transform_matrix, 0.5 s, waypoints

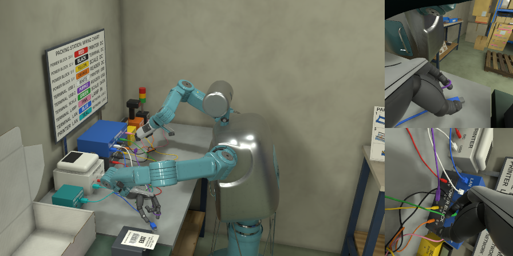R 554 -70 144, 30 -70 -65, 78 57 -25, 13, tips 15 27 125, 16 67 125, 7 44 75. L 361 417 42, -48 52 -70, 74 68 0, 17, tips 15 -24 125, 16 -69 125, 7 -43 74. Base. Camera -2 1637 974, 16 -90 -40, -98 -19 4
right matrix: -0.550 0.779 0.302 0.554 0.432 0.574 -0.696 -0.070 -0.715 -0.252 -0.652 0.144; gripper: 0.013; thumb: 0.015 0.027 0.125; index: 0.016 0.067 0.125; middle: 0.007 0.044 0.075
left matrix: -0.478 0.736 -0.480 0.361 0.518 0.677 0.523 0.417 0.709 0.001 -0.705 0.042; gripper: 0.017; thumb: 0.015 -0.024 0.125; index: 0.016 -0.069 0.125; middle: 0.007 -0.043 0.074
base: 0.000 0.000 0.000

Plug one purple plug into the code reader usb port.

right matrix: -0.395 0.918 0.042 0.575 0.556 0.275 -0.784 -0.028 -0.731 -0.286 -0.619 0.129; thumb: 0.015 0.027 0.124; middle: 0.006 0.044 0.074
left matrix: -0.478 0.736 -0.479 0.361 0.519 0.677 0.522 0.418 0.709 0.001 -0.705 0.042; index: 0.015 -0.069 0.125
